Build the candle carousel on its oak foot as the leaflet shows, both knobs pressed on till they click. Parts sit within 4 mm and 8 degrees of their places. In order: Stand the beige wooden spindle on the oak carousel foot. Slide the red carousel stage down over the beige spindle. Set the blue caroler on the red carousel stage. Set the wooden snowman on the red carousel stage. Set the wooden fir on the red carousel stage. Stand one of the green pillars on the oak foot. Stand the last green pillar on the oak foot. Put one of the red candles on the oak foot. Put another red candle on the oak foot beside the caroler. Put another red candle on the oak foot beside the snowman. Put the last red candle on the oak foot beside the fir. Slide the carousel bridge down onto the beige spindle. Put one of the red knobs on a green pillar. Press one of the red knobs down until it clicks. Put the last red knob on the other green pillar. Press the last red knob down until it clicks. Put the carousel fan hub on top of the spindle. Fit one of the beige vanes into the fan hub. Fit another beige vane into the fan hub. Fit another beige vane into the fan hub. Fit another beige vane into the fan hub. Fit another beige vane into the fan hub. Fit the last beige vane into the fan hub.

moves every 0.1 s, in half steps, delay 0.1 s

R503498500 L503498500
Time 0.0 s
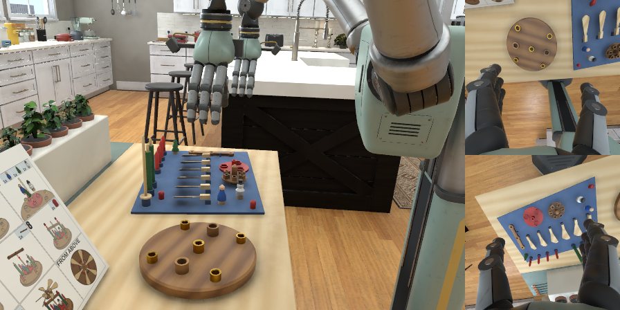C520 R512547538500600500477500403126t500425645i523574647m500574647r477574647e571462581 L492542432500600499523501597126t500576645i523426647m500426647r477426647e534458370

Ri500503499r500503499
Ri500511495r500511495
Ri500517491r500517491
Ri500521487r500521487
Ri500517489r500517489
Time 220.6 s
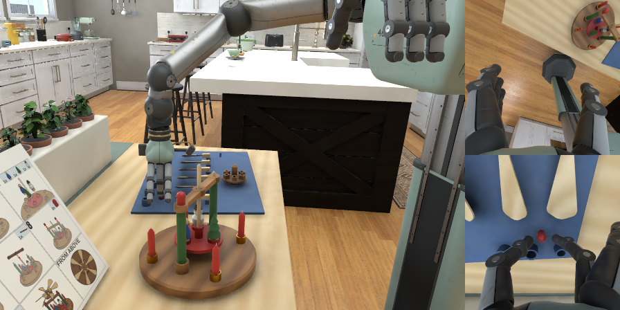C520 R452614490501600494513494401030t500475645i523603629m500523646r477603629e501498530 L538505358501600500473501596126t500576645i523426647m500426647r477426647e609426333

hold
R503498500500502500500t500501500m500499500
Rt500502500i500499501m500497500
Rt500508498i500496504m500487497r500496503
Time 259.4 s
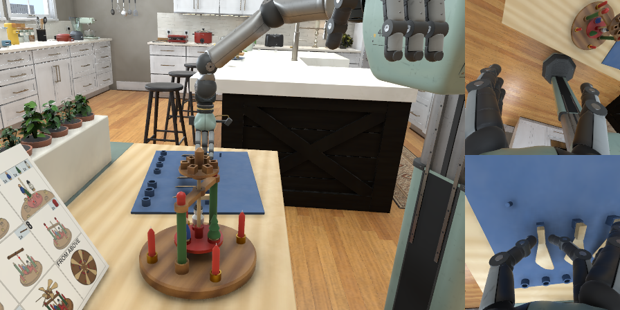C520 R477613569500600493506493400019t500481645i523603629m500517646r477600632e534492581 L538505358501600499473501596126t500576645i523426647m500426647r477426647e609426333

Rt500505500m500495500
hold
Rm500495500
Rt500505500m500495500
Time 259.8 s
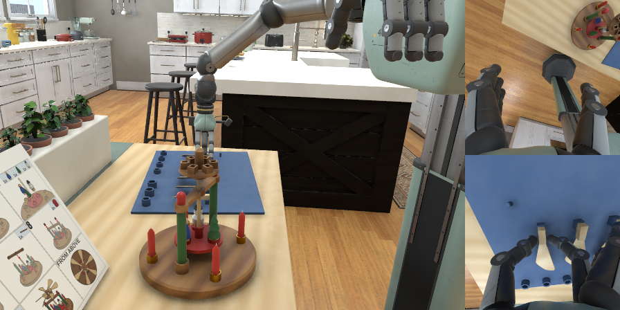C520 R477613570500600493506493400013t500484645i523603629m500514647r477599632e533492581 L538505358501600499473501596126t500576645i523426647m500426647r477426647e609426333

Rm500495500
Rt500505498i500499501m500491496r500503497
Rt500516492i500495505m500474486r500501500
Rt500526485i500494505m500461473r500498502
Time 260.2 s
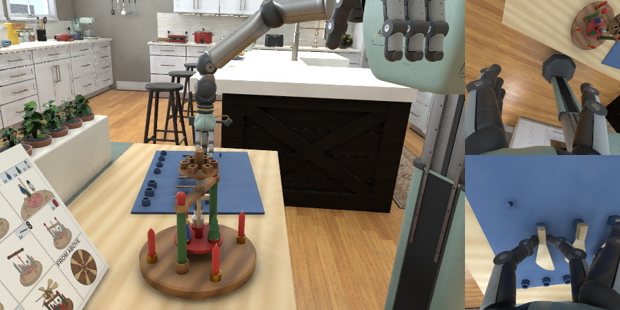C520 R477613570500600493506493400009t500486645i523603629m500512647r477599632e534492581 L538505358501600499473501596126t500576645i523426647m500426647r477426647e609426333

Rt500528483i500494505m500459470r500495504
Rt500528483i500494505m500459470r500494505
Ri500494505r500493505
Rt500527484i500493505r500495504
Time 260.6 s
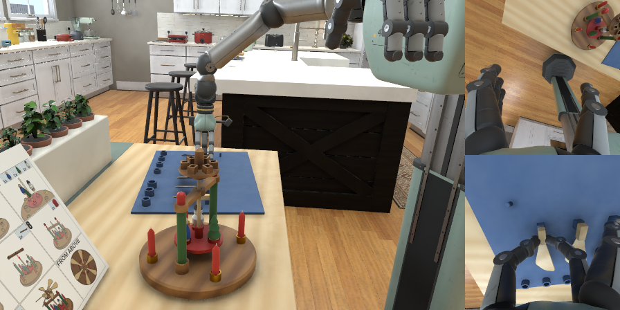C520 R477613570500600493506493400005t500488644i523597634m500511646r477596635e534492581 L538505358501600499473501596126t500576645i523426647m500426647r477426647e609426333

Rr500496503
hold
R501494498i500496502
R501480498i500495503
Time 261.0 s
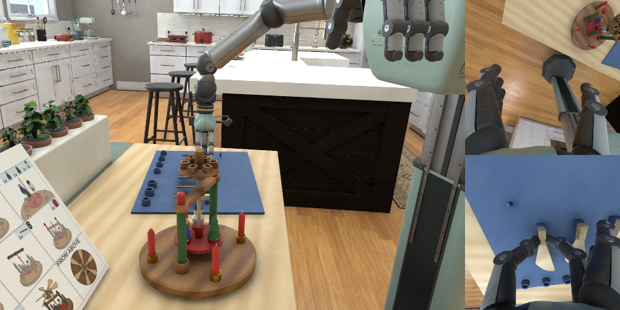C520 R477613570500600493506493400005t500488644i523589640m500511646r477590640e533492581 L538505358501600499473501596126t500576645i523426647m500426647r477426647e609426333

R503464500
R503442500i500495503r500499500
R502422497
R501400488
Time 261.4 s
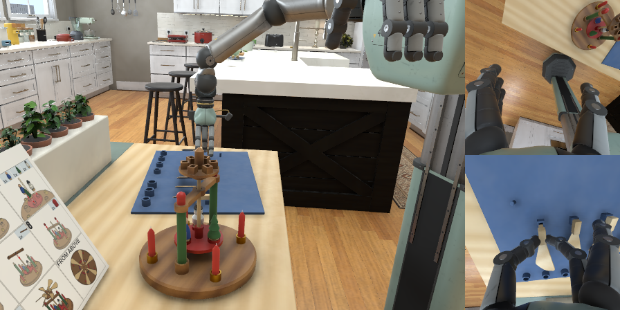C520 R477606570500600493506493400005t500488644i523584642m500511646r477589640e537490583 L538505358501600499473501596126t500576645i523426647m500426647r477426647e609426333

R502388481501498498500i500499500r500496502
R501384468501490498500r500494503
R502388454500480500500
R504402435500476500500i500498501r500495503
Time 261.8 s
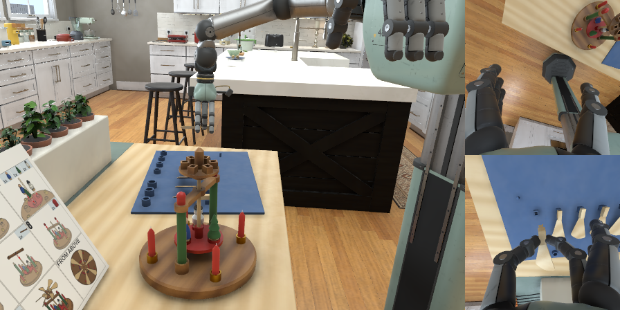C520 R477583565500600493509493401005t500488644i523582644m500511646r477585642e543485587 L538505358501600499473501596126t500576645i523426647m500426647r477426647e609426333

R504414415500476500500t500527485i500497501r500495502
R503438397500476500500
R503460384500476500500e450474467
R505472378498474499500e442458458
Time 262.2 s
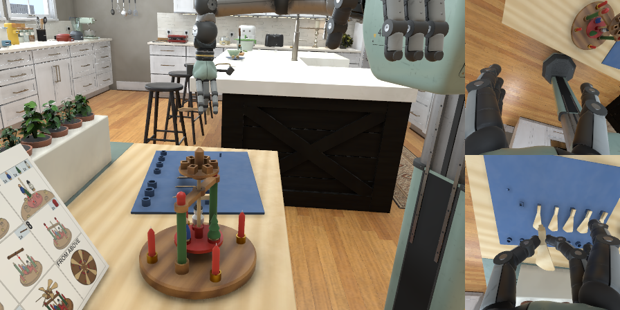C520 R478565549500600494527494404005t500488644i523579645m500511646r477579645e541481586 L538505358501600499473501596126t500576645i523426647m500426647r477426647e608426333

R505474378498476499500e438456450
R507478379500476500500e440452447
R508480380500476500500e437460437
R506478384497476500500e441464432
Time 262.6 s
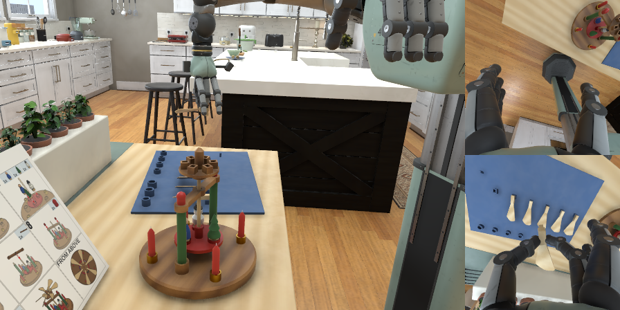C520 R478560522501600494544494411005t500488644i523579645m500511646r477578645e528472576 L538505358501600499473501596126t500576645i523426647m500426647r477426647e608426333

R506480381497476500500e442472428
R506478384499476502500e444476422
R507478379498476499500e448460410
R506478381498476499500e454458405
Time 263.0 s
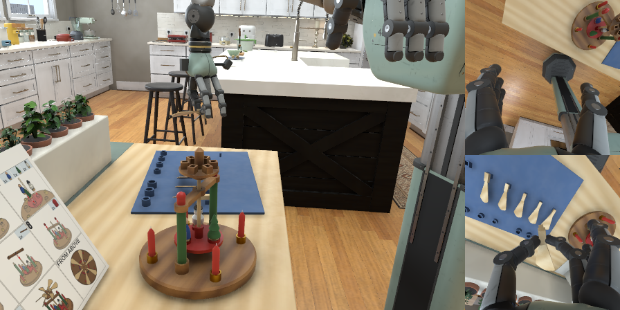C520 R479556500502600494558494419005t500488644i523579645m500511646r477578645e516465560 L538505358501600499473501596126t500576645i523426647m500426647r477426647e609426333

R506478381499476502500e460470404
R506478384497476500500e464482402
R506478384497476500500e471482400
R506480384499476502500
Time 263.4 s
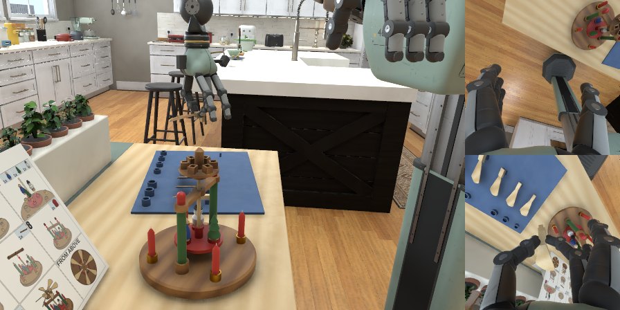C520 R480552473503600494572494431005t500488644i523579645m500511646r477578645e507458539 L538505358501600499473501596126t500576645i523426647m500426647r477426647e609426333

R506480384499476502500
R506478384497476500500
R506478384497476500500
R506484384499476502500
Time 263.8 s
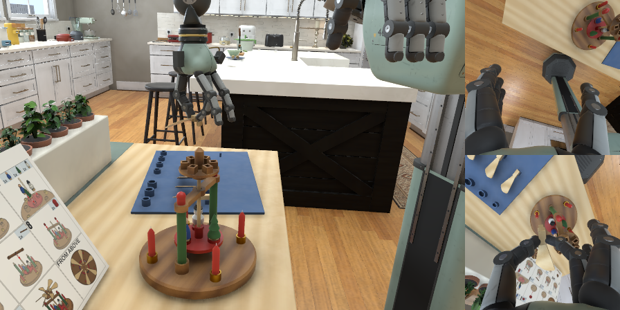C520 R480547444504600494585494447005t500488644i523579645m500511646r477578645e503455515 L538505358501600499473501596126t500576645i523426647m500426647r477426647e609426333

R505492385499478502500e514498380
R505510395499478502500e519508386
R504528412499482502500e517524402
R504540448497490500500e507532438
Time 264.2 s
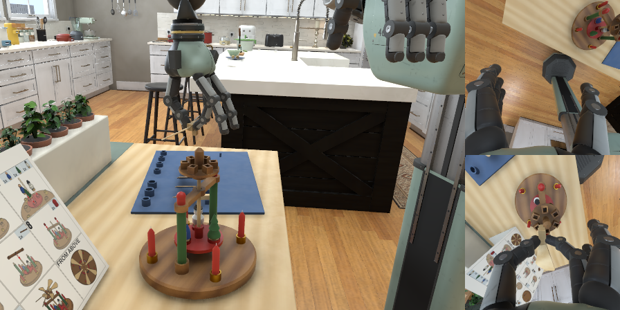C520 R481545422504600495592494460005t500488644i523579645m500511646r477578645e506455490 L538505358501600499473501596126t500576645i523426647m500426647r477426647e609426333

R501540478497496500500
R500528500
R502510504
R503502502
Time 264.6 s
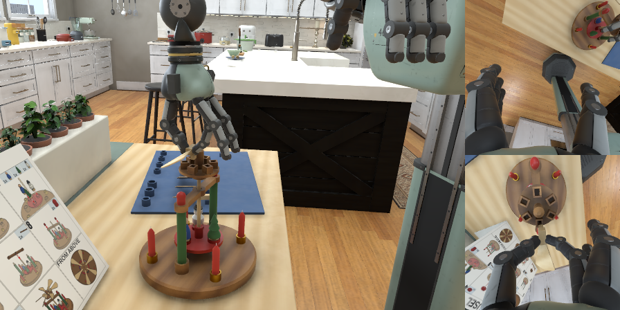C520 R481554411505600494594493467005t500488644i523579645m500511646r477578645e506460481 L538505358501600500473501596126t500576645i523426647m500426647r477426647e609426333

hold
hold
hold
hold
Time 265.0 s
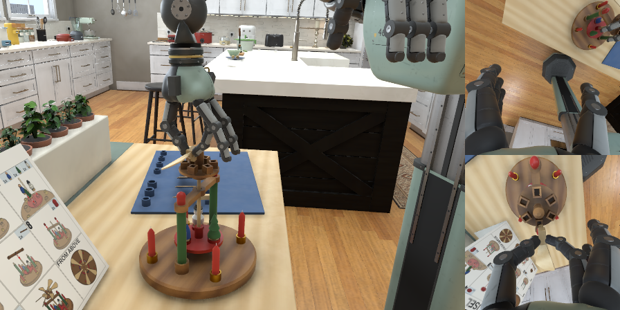C520 R481554411505600494594494467005t500488644i523579645m500511646r477578645e506461481 L539505358501600500473501596126t500576645i523426647m500426647r477426647e609426333

hold
R502498507
R501498508
R501498508
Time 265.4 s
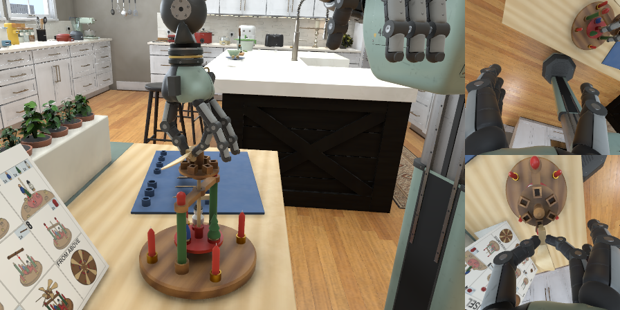C520 R481555411505600494594494467005t500488644i523579645m500511646r477578645e506461482 L538505358501600500473501596126t500576645i523426647m500426647r477426647e609426333

hold
hold
hold
R500504503500502500500t500526485i500499501m500458469
R499508502501502498500
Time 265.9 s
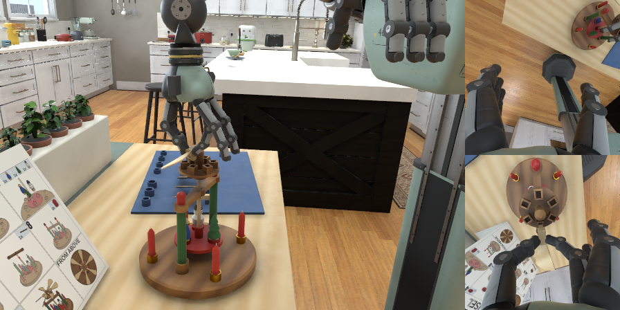C520 R481554412505600494594494467005t500488644i523579645m500511646r477578645e506461482 L538505358501600500473501596126t500576645i523426647m500426647r477426647e609426333

R499506502
R502502501
hold
hold
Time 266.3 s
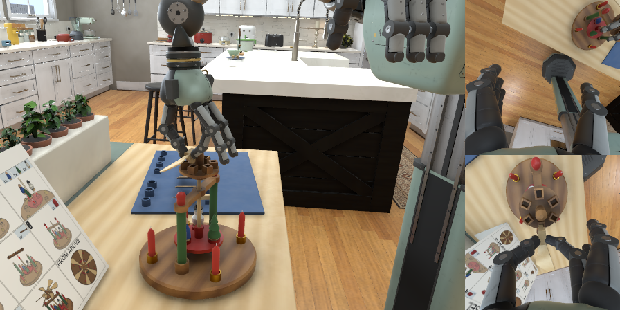C520 R481556412506600495594493466005t500488644i523578645m500511646r477578645e506462481 L538505358501600500473501596126t500576645i523426647m500426647r477426647e609426333

hold
hold
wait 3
R502500501
hold
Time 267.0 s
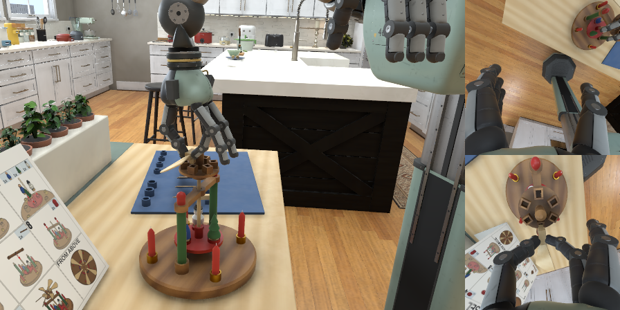C520 R481556412505600495594493466005t500488644i523578646m500511646r477578645e506462481 L538505358501600500473501596126t500576645i523426647m500426647r477426647e609426333

hold
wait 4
R503502502
R503508502
R502512504
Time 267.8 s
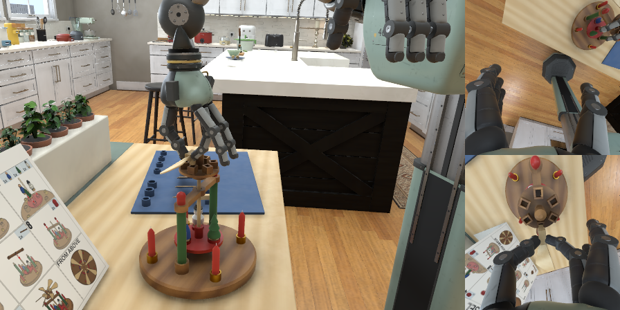C520 R481557411505600495594493466005t500488644i523578646m500511646r477578645e506462481 L539505358501600500473501596126t500576645i523426647m500426647r477426647e609426333

R502510504
hold
hold
hold
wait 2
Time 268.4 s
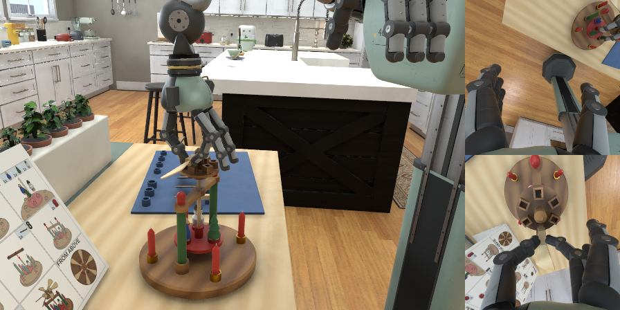C520 R481559412506600495594493466005t500488644i523578646m500511646r477578645e506463481 L538505358501600500473501596126t500576645i523426647m500426647r477426647e609426333

R500504503500502503500
R500510503
R503510502
R502506504t500520490m500466479
Rt500507497m500487494
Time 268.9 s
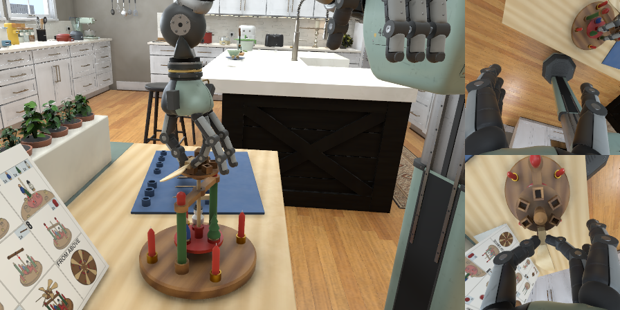C520 R481560412504600495594494465005t500488644i523578646m500511646r477578645e506464481 L538505358501600500473501596126t500576645i523426647m500426647r477426647e609426333

R502500504t500499500m500500501
Rm500501500
hold
Rt500499500m500500499
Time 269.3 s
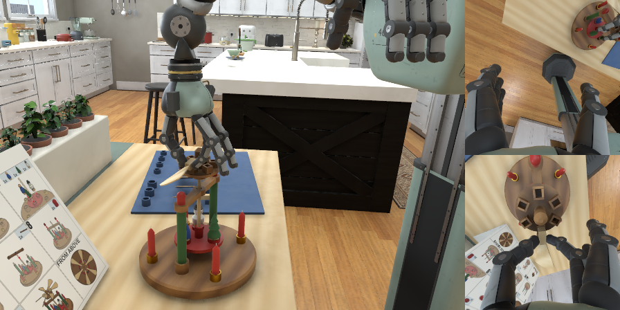C520 R481561412504600495594494465008t500486644i523578646m500512647r477578645e506465481 L539505358501600500473501596126t500576645i523426647m500426647r477426647e609426333

Rt500497500m500502499
Rt500496500m500502499
hold
Ri500508496m500503500r500508496
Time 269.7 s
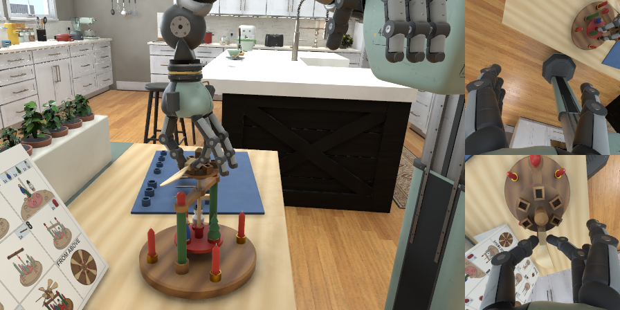C520 R481561412504600495594494465012t500485644i523578646m500514646r477578645e506465481 L538505358501600500473501596126t500576645i523426647m500426647r477426647e609426333

Ri500514492r500514492
Rt500499501i500517489m500502501r500514492
Ri500516489r500513492
Rt500499501i500512491r500510493
